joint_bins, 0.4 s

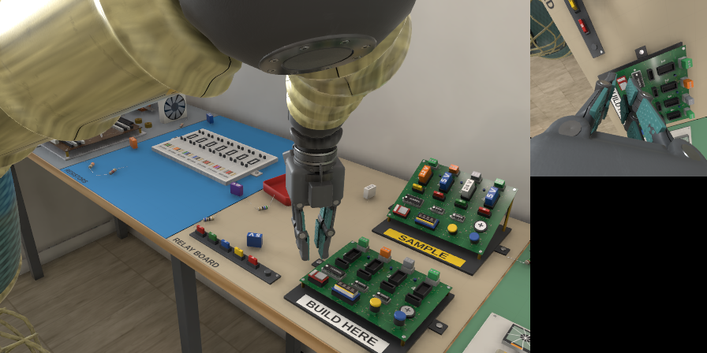R joints 154 62 11 129 -80 -62 -11, 534 -398 101, 1 -1 -100, 84 -54 1, 18. Torso joints 615. Base. Camera 56 -838 556, 58 67 -46, 76 -65 0

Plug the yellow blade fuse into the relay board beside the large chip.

92 99 162 148 120 148 102 42 129 128 128 128
